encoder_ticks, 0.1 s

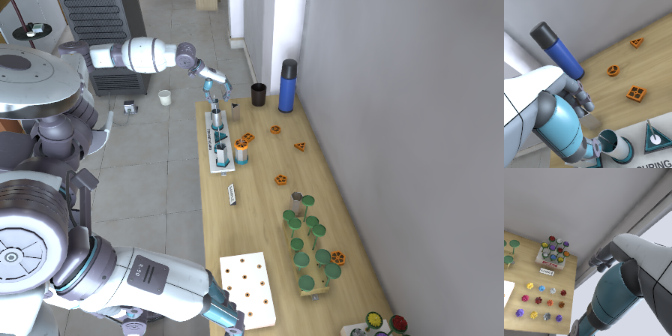R joints 120 90 -43 121 -87 113 -137, 404 -500 1447, 0 0 -100, 96 -27 0, 119, tips 21 -14 152, 30 130 154, 6 130 155. L joints 133 108 -115 114 70 -54 22, 512 647 1021, 1 -1 -100, -99 -16 -1, 50, tips 21 -22 153, 34 -93 155, 9 -93 155. Torso joints 499. Base. Camera 473 -688 1931, 10 68 -72, 99 -15 0
3413,3067,1563,3428,1055,3334,489,119,21,-14,152,30,130,154,6,130,155,3558,3273,742,3346,2849,1434,2294,50,21,-22,153,34,-93,155,9,-93,155,499,0,0,2048

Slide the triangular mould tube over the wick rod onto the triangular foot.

3413,3066,1563,3429,1055,3334,490,119,21,-14,152,30,130,154,6,130,155,3569,3212,712,3262,2881,1466,2258,50,21,-23,153,34,-93,155,9,-92,155,499,0,0,2048
